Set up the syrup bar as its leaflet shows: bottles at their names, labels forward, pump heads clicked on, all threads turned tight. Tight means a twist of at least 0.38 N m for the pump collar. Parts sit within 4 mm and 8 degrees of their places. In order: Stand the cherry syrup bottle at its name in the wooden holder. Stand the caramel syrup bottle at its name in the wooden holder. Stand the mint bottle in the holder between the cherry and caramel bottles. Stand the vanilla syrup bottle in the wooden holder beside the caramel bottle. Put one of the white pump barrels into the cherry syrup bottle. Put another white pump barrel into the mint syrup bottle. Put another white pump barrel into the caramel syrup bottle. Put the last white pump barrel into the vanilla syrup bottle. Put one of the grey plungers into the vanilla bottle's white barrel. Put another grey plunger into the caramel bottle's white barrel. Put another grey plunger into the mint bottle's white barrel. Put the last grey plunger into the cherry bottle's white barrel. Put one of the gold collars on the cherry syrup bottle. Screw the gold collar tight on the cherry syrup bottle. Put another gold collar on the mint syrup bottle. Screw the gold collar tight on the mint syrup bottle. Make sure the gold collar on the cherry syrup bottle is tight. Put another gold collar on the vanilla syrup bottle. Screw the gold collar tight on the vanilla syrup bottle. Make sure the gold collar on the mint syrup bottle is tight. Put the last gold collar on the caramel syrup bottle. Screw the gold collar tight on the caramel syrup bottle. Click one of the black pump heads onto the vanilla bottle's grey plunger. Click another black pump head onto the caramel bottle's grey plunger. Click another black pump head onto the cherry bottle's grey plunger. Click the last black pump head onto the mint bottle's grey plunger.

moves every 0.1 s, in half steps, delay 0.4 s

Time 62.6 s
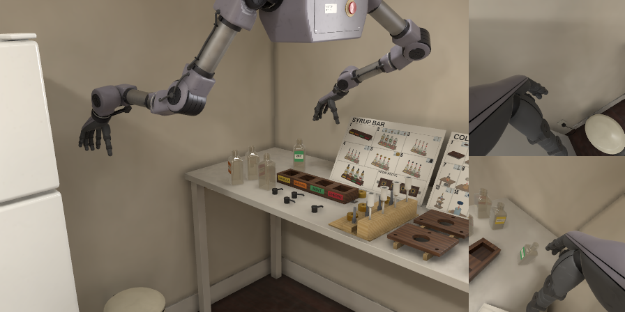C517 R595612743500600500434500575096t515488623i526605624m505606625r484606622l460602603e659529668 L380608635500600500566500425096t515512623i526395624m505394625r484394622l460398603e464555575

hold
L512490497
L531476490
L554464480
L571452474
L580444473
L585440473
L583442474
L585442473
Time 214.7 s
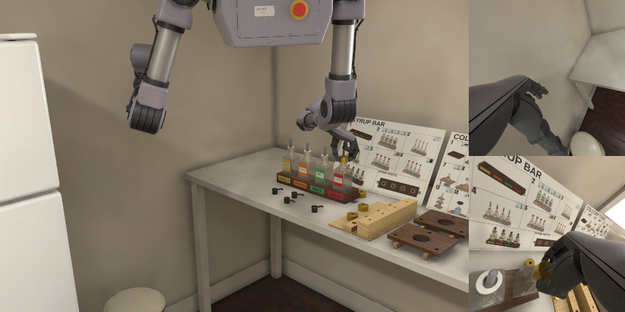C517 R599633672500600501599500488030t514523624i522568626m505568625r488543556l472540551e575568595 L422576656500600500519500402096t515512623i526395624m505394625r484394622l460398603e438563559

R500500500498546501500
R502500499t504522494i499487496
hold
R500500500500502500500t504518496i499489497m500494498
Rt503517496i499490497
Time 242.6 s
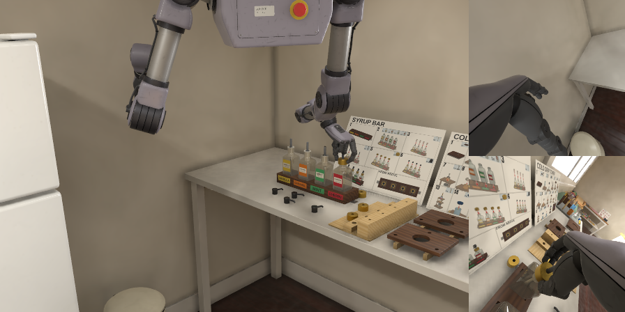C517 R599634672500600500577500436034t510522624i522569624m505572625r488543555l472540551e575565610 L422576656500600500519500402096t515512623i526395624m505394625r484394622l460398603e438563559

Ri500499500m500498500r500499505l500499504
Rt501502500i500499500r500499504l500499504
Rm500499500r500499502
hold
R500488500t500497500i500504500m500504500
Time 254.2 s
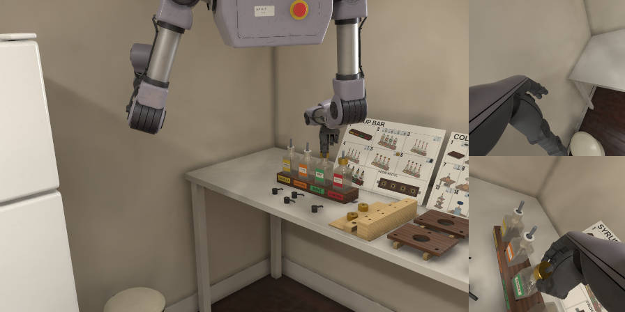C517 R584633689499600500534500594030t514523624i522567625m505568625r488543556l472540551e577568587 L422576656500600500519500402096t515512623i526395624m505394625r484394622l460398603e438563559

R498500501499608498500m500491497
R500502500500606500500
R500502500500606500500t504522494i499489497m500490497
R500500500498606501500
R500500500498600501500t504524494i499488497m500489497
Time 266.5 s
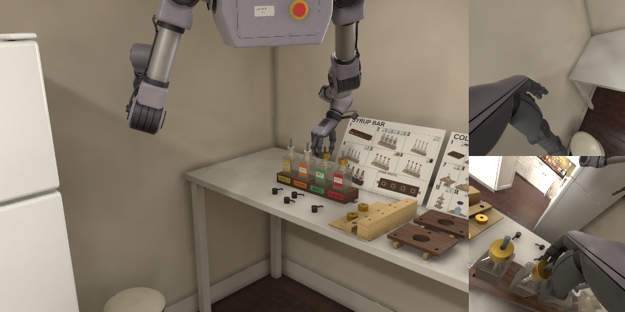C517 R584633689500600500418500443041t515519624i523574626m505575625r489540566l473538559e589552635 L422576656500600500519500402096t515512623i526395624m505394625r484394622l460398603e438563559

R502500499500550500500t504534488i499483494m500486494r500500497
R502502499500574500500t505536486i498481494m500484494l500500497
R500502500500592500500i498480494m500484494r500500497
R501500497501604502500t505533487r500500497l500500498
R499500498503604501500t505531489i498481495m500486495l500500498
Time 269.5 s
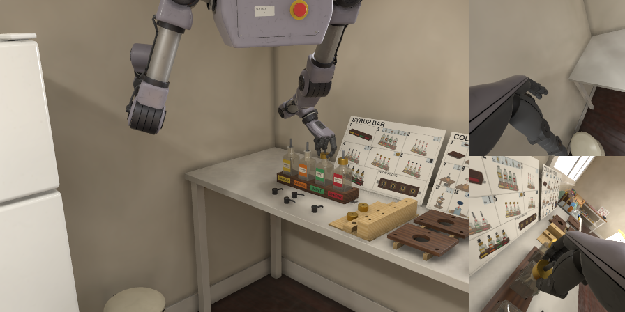C517 R584634689500600501570500429029t515524624i523570626m505568625r488543556l472540551e564554632 L422576656500600500519500402096t515512623i526395624m505394625r484394622l460398603e438563559

Rt501505499i500497499m500498499
Rt499500500i500501500m500501500
R500500500500498500500t499500500
R500500500500496500500t500499500i500501500
R500500500500490500500m500501500
R500500500500482500500t500498500i500503500m500503500
R500502500500466500500t500495500i501506500m500507500r500499503l500499502
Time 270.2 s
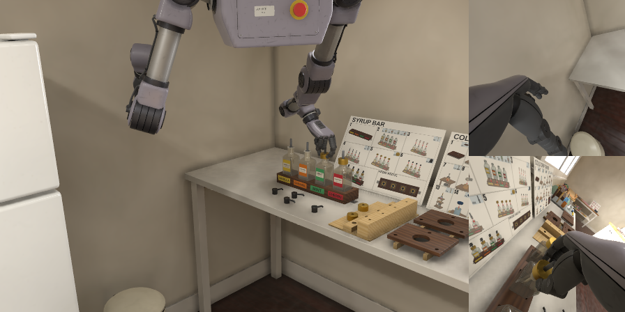C517 R584634689500600500566500425033t515522624i523571626m505569625r488543556l472540551e565552635 L422576656500600500519500402096t515512623i526395624m505394625r484394622l460398603e438563559

R500502500500446500500i500505500m500507500r500497506l500499504
R500502500501420502500t500497500i500502500m500504500r500497506l500499504
R499500498501400502500m500501500r500498506l500499505
R498500497502392499500r500500505l500499504
R499500498502390499500l500499503
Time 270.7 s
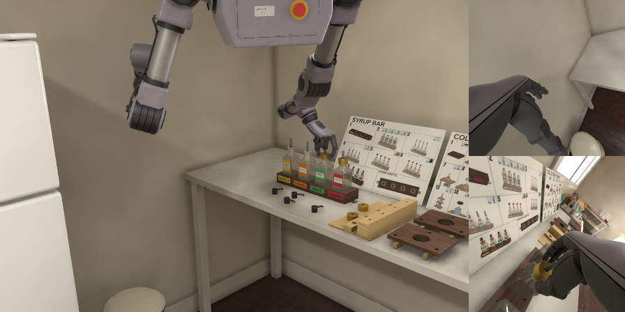C517 R584634689500600500580500439042t515519624i523576626m505574625r488543557l472540552e564555631 L422576656500600500519500402096t515512623i526395624m505394625r484394622l460398603e438563559

R502502499502390499500r500500502l500499502
R503500501502390499500
R502500499503390501500
R500500500503390501500
R502500499503390501500
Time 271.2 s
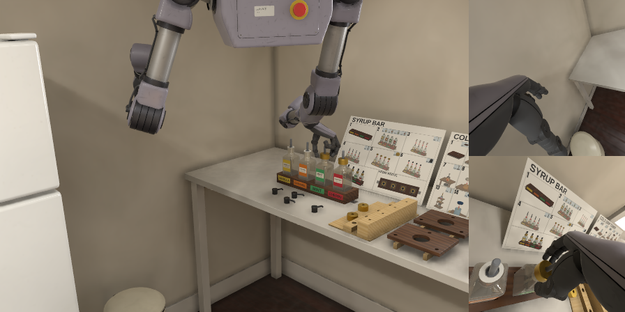C517 R584634689500600499593501536045t515517624i523577626m505577625r489540566l473538559e566566601 L422576656500600500519500402096t515512623i526395624m505394625r484394622l460398603e437563559

R501498502501392502500
R503498501501394502500
R501498502501396502500
R500498500499392503500
R499498503499390503500
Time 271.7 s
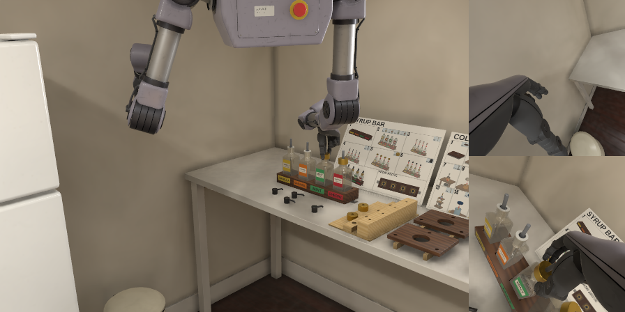C517 R584634689501600499529501596045t515517624i523577626m505577625r489540566l473537559e577568587 L422576656500600500519500402096t515512623i526395624m505394625r484394622l460398603e437563559

R499498503500388504500
R499498503499388506500
R501496502498386504500
R499496503499388503500
R498498501498390501500
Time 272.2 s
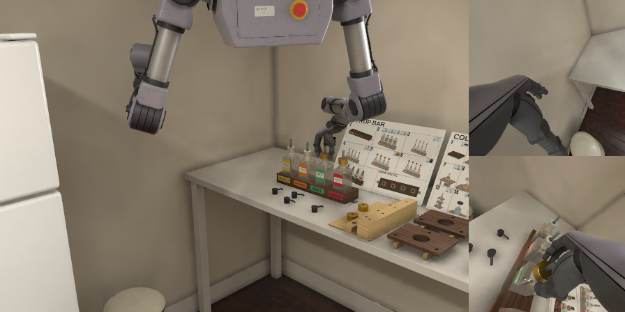C517 R584634689502600500438501579045t515517624i523577626m505577625r489540566l473537559e597565591 L422576656500600500519500402096t515512623i526395624m505394625r484394622l460398603e437563559

R498498501497390502500
R498496501497404502500
R498494501496432500500
R499498498497460499500
R497498499
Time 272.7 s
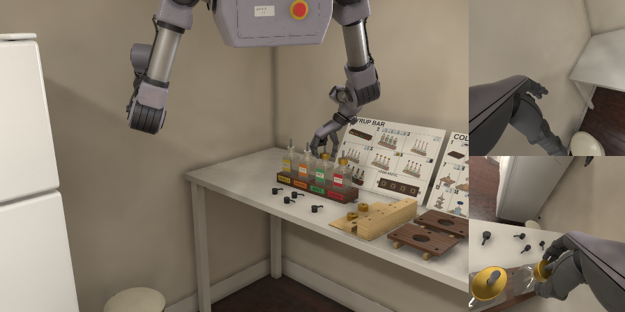C517 R584634689501600501402501478045t515517624i523577626m505577625r489540566l473537559e597557623 L422576656500600500519500402096t515512623i526395624m505394625r484394622l460398603e438563559

hold
hold
Rt500501500i500498500m500499500
Rt500505500i499494499m500496500
Rt500508500i499494499m500492500
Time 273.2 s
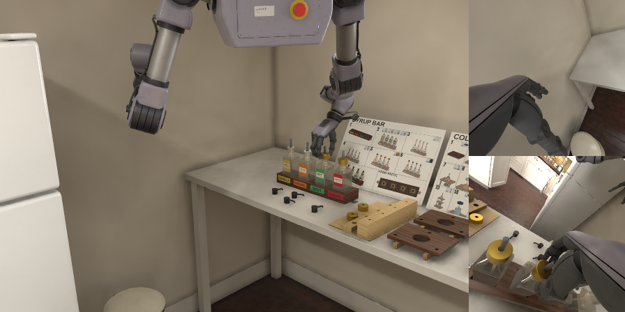C517 R584634689500600501415500447045t515517624i523577626m505577625r489540566l473537559e590553633 L422576656500600500519500402096t515512623i526395624m505394625r484394622l460398603e438563559

R500500500500504500500t500505500i499494500m500495500
R500500500500508500500t500504500i500496500m500495500
R502500499500514500500t501506499i500498500
R500500500500530500500t502521495i499492498m500492497r500500498l500500498
R500502500500552500500t504533488i499485495m500486494r500500497
R502502499500578500500t504535486i499482494m500484493r500500497l500500497
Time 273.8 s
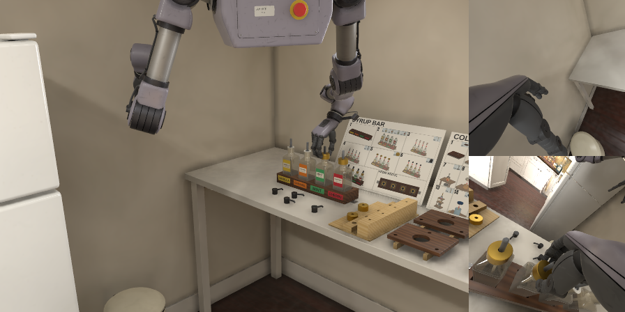C517 R584634689500600500414500449034t515522625i523571626m505570625r489540566l473537559e591553633 L422576656500600500519500402096t515512623i526395624m505394625r484394622l460398603e438563559

R502502499500598500500t505535487i498481495m500483494r500500497
R499500498501608502500t505533488r500500497l500500498
R499500498501614502500t506532488m500484494r500500497l500500498
R499502498503614501500t505529490i499485496m500487495r500500497l500500498
R499502498503612501500t505524492i499488496m500489496r500501497l500501498
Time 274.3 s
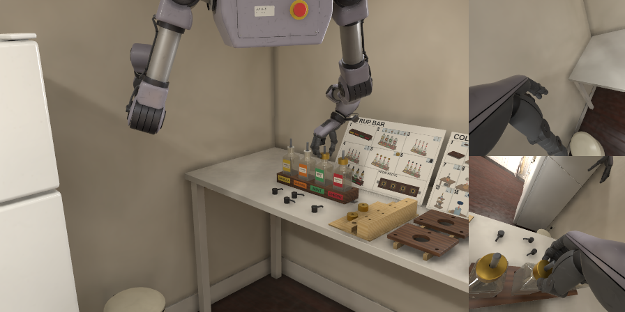C517 R584634689501600500401501484029t514526624i523571625m505568625r489540563l473537557e597557622 L422576656500600500519500402096t515512623i526395624m505394625r484394622l460398603e437563559

R499502498503612501500t504520494i499489497m500491497r500501497l500501498
R497502499502612499500t504518496i499491498m500493498l500501498
R497500499502612499500t504518495i499490498m500492497r500501498l500501498
R498500501502608499500t504521494i499488497m500491497
R497502502501610497500r500502499l500501499
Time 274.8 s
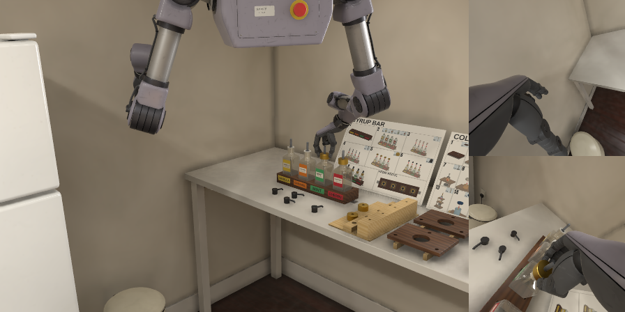C517 R584634689500600499441501581029t514525624i523570625m505568625r488541558l473538554e598565591 L422576656500600500519500402096t515512623i526395624m505394625r484394622l460398603e437563559

R497502502501612497500t503524493i499487497m500490497l500501499
R497500502501614497500t503525492i499486497m500489496
R497500502501614497500t504526492
R497500502500614496500
R498500501498612497500
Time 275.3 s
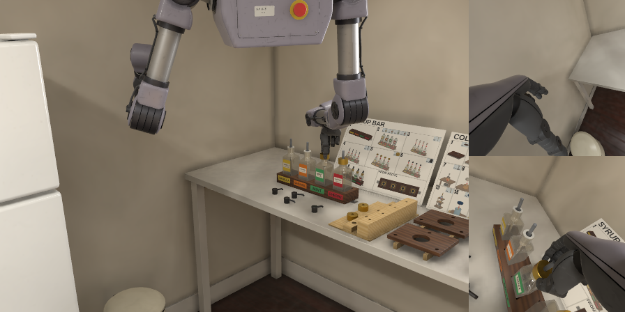C517 R585634689498600499526501597030t515524624i523570625m505568625r488542556l472539551e581568586 L422576656500600500519500402096t515512623i526395624m505394625r484394622l460398603e438563559

R499502503499612498500t504524493i499487497
R499502503499614498500
R498500501497616499500t504523493i499488497m500491497
R498500501497612499500
R500500500497592499500
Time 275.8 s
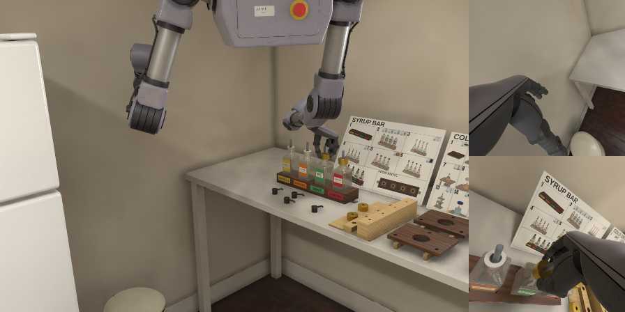C517 R584634689499600501598501519029t514524624i523570625m505568625r488543556l472540551e565565607 L422576656500600500519500402096t515512623i526395624m505394625r484394622l460398603e438563559

R500500500497568499500
R500500500498538501500
Rt505522494
hold
R500500500t505520494i499489497m500492497
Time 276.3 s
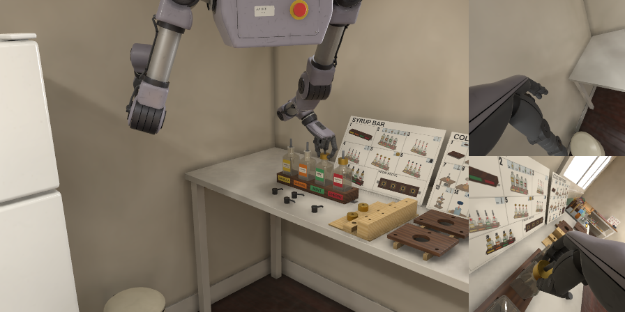C517 R584634689500600501578500437029t514525624i523570625m505568625r488543556l472540551e564555629 L422576656500600500519500402096t515512623i526395624m505394625r484394622l460398603e438563559

Rt503512497i499493498m500495498
Rt501505499i500497499m500498499
Rt499500500i500500501m500501500
R501500502500498500500t499500500i500501500
R500500500500496500500t499500500m500501500
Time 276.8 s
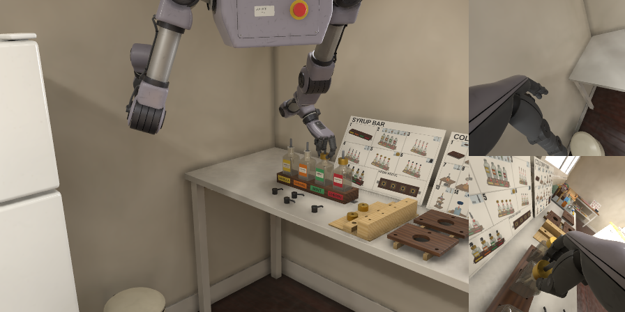C517 R584634689500600500566500425030t515524624i523570625m505568625r488543556l472540551e565552634 L422576656500600500519500402096t515512623i526395624m505394625r484394622l460398603e438563559

R500500500500492500500t500499500i500501500m500501500
R500500500500484500500t500498500i500502500m500502500
R500502500500468500500t501493500i501506500m500507500r500499502l500499502
R499502498500448500500t500495500i500505500m500507500r500499505l500499504
R499502498500430500500t500497500i500502500r500499505l500499505
R500500500500416500500i500499500m500501500r500499505l500499505
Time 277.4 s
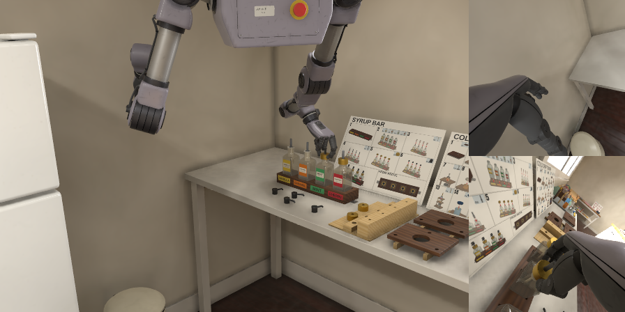C517 R584634689500600500569500428035t514522624i523573626m505570625r488543556l472540551e564553633 L422576656500600500519500402096t515512623i526395624m505394625r484394622l460398603e438563559

R499500498500408500500r500499505l500499504
R501500497502406499500r500499504l500499503
R502502499502406499500r500499503
R500500500502406499500l500500501
R500500500503406501500
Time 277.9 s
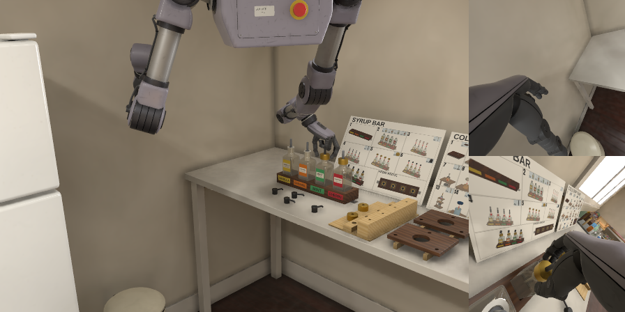C517 R584634689499600500595500470045t515517624i523577626m505577625r488542561l473539556e563560619 L422576656500600500519500402096t515512623i526395624m505394625r484394622l460398603e437563559

R502500499503408501500
R502500499503420501500
R500500500503438501500
R498500501501462502500
hold
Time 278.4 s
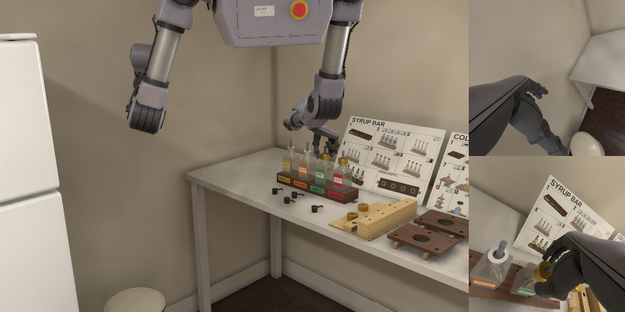C517 R584634689500600499585500552045t515517624i523577626m505577625r489540566l473538559e568567597 L422576656500600500519500402096t515512623i526395624m505394625r484394622l460398603e437563559

R501500502500498500500
hold
Rt500502500i500498500m500499500
Rt500505500i499494500m500496500
Rt500508500i499491500m500492500
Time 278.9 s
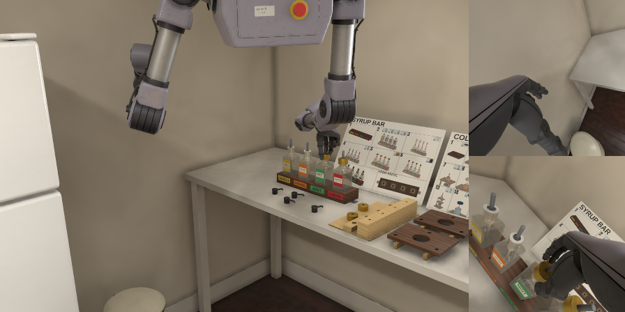C517 R584634689500600500552500585045t515517624i523577626m505577625r489540566l473538559e575568588 L422576656500600500519500402096t515512623i526395624m505394625r484394622l460398603e437563559

R498500501500502500500t500510500i499494500m500490500
R498500501500504500500t500499500i499494500m500496500
R500500500500506500500t501505499i500496499
R500500500500512500500t502521494i499489497m500493497r500500498l500500499
R500500500500528500500t504535488i499484495m500487495r500500497l500500497
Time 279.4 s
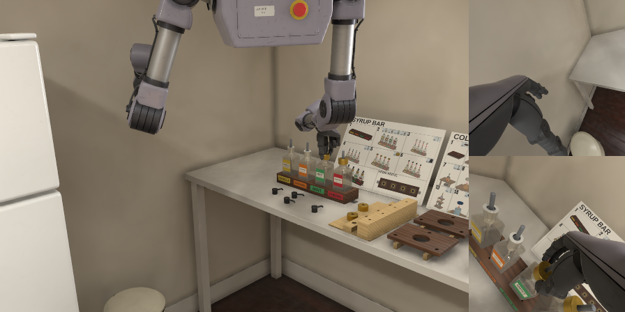C517 R584634689500600500552500585036t515521625i523571626m505573625r489540566l473538559e575568588 L422576656500600500519500402096t515512623i526395624m505394625r484394622l460398603e438563559

R500500500500548500500t505539485i498481494m500483493
R500500500500576500500i498479493m500482493r500500497
R500500500500598500500r500500497l500500498
R499500503500608500500l500500498
R501500502500608500500t506536486i498480494r500501497l500500498
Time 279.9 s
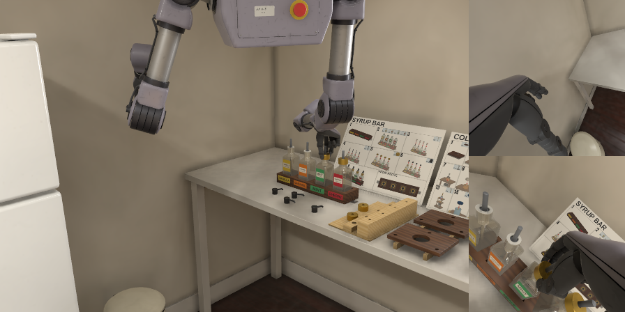C517 R584634689500600500565500576030t514524624i522568626m505569625r489540563l473538557e572568591 L422576656500600500519500402096t515512623i526395624m505394625r484394622l460398603e438563559

R500500500497594499500t506535487i498481494m500484494l500501498
R500500500497572499500t506533488i499483494r500501497l500501498
R501498497497560499500t507531490i499484495m500486495l500501498
R501498497498556501500t508529491i499486496r500501498l500501498
R499500498498552501500t509527491i499487496m500486495
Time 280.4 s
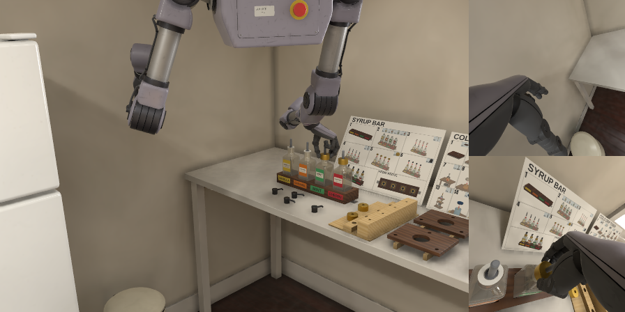C517 R584635689500600501600500505029t513524624i522567626m505569625r489541560l473538554e564564608 L422576656500600500519500402096t515512623i526395624m505394625r484394622l460398603e438563559

R499500498498548501500t510526492m500487495r500501499l500501499
R498498497498546501500i499488496
R498498497498542501500t513526492
R498500497498528501500
Rt515527492m500486495
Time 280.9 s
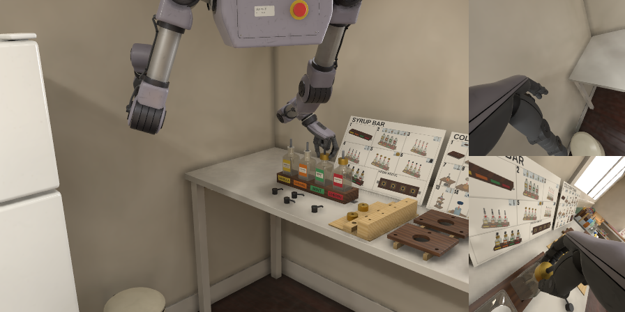C517 R585635689500600501586500449029t509524624i522566625m505570625r488542556l472540551e564557627 L422576656500600500519500402096t515512623i526395624m505394625r484394622l460398603e438563559

hold
hold
R495498496t509516496i499493498m500492497
Rt501502500i500499500m500499500
R496498498500500500500t500499500i500501500m500501500
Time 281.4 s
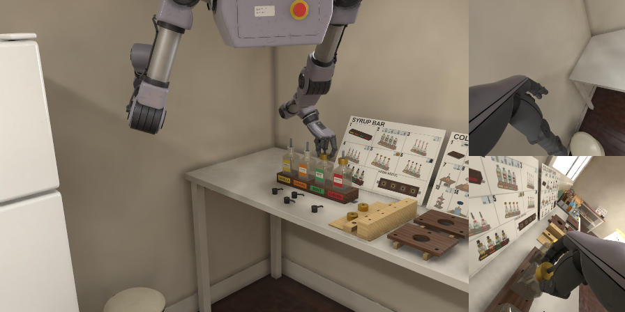C517 R585635689500600500572500431029t508524624i522566625m505570625r488543556l472540551e564553633 L423576656500600500519500402096t515512623i526395624m505394625r484394622l460398603e438563559

R496498498500494500500
R498498497501476502500t501500500i500501500m500501500
R499500498501458502500i500501500m500501500
R502500499500440500500t500496500i500504500m500504500
R500500500500434500500t503493500i501509500m500507500r500498504l500498504
R499500498499454498500t505492500i501509500m500508500r500497506l501498505
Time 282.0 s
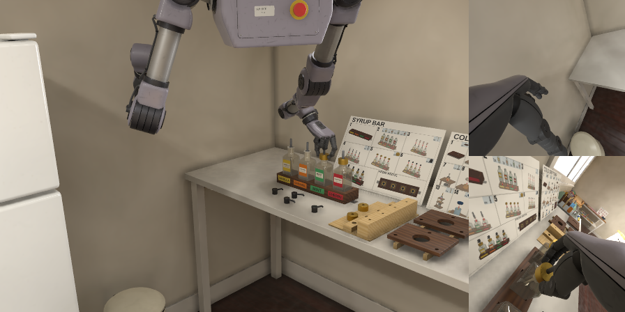C517 R584634689500600500575500434033t508521624i522568625m505572626r488543556l472540551e564554632 L422576656500600500519500402096t515512623i526395624m505394625r484394622l460398603e438563559

R500500500502482499500t505496500m500504500r500498508l501498506
Rt503500500l500499504
Rm500498500r500500504l500500503
Rt501501500l500500502
hold
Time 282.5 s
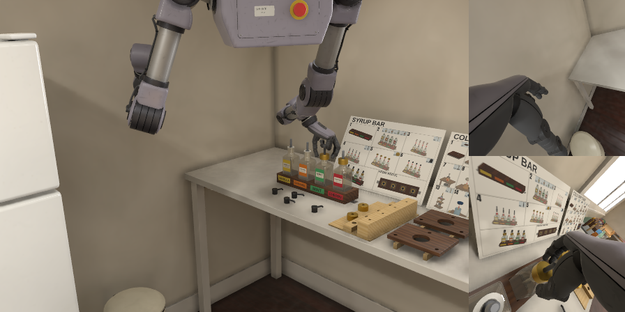C517 R584634689500600499596500472049t512514624i523577626m505580626r489540560l473538555e563561619 L422576655500600500519500402096t515512623i526395624m505394625r484394622l460398603e438563559

R500488500
R500468500
R500446500
R502426499500498500500
R518430479500490500500
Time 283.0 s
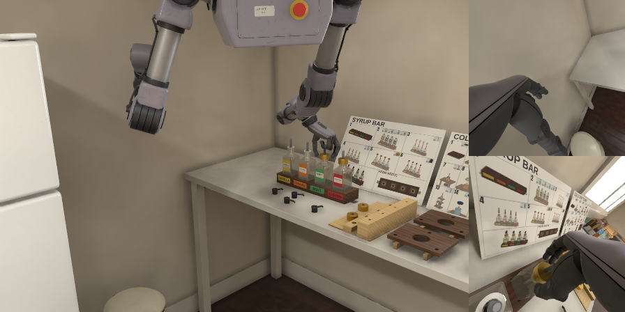C517 R584634689500600500596500472048t515515624i523578626m505578626r489540566l473537559e563561618 L422576656500600500519500402096t515512623i526395624m505394625r484394622l460398603e438563559

R543456449499480498500
R561484428497474499500
R564498429497474499500
R549508446500480500500
R527520469500488500500
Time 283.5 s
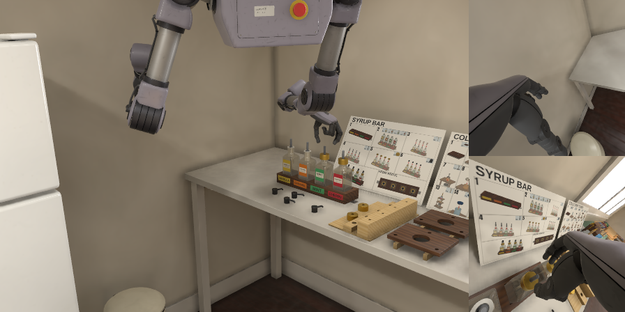C517 R587619686500600501597501477048t515515624i523578626m505578626r489540566l473537559e564563612 L422576656500600500519500402096t515512623i526395624m505394625r484394622l460398603e437563559

R512522485500494500500
hold
hold
hold
R498516501t500501500i500499500m500499499
